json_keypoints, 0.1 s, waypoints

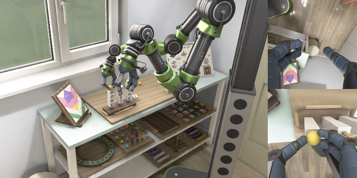R 627 -44 209, -7 -11 -99, -51 -85 13, 18, tips 0 -17 144, 12 18 146, -12 18 146. L 386 449 498, 6 4 -100, 39 92 6, 43, tips 0 30 146, 12 -30 146, -12 -29 146. Base. Camera 104 1421 1075, 21 -84 -49, -96 -26 3
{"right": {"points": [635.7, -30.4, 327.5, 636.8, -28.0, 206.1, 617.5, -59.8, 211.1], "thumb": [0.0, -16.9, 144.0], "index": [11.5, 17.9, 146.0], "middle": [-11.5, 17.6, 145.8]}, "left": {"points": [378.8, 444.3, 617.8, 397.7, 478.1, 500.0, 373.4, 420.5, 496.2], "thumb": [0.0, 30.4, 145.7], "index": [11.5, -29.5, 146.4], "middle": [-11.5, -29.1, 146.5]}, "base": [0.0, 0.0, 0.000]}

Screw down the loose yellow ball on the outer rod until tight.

{"right": {"points": [633.9, -28.7, 326.7, 631.7, -32.1, 206.2, 623.4, -54.0, 209.3], "thumb": [0.0, 1.9, 135.1], "index": [11.5, 3.0, 140.2], "middle": [-11.5, 3.5, 140.2]}, "left": {"points": [379.9, 444.7, 617.1, 399.1, 478.6, 499.4, 374.4, 421.0, 495.5], "thumb": [0.0, 30.3, 145.7], "index": [11.5, -29.1, 146.3], "middle": [-11.5, -28.4, 146.4]}}
